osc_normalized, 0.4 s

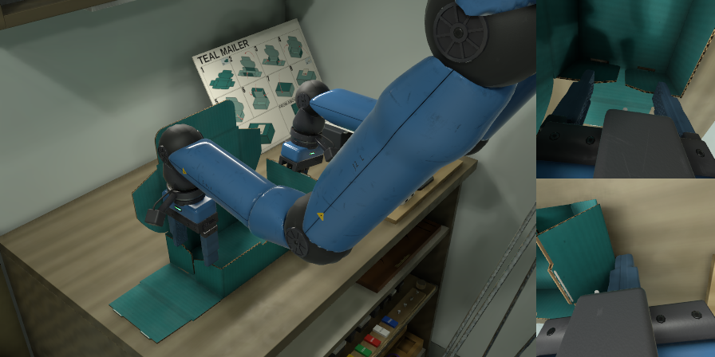R 569 -164 55, 5 20 -98, -5 -98 -20, 0. L 574 136 83, 1 -5 -100, -100 5 -1, 76. Base. Camera -90 706 774, 55 -65 -53, -77 -64 -1

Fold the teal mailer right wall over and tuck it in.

[0.013, 0.128, 0.079, 0.381, -0.205, -0.072, 0.23, 0.000, 0.000, 0.000, 0.000, 0.000, 0.000, -0.65, 0.000, 0.000, 0.000]
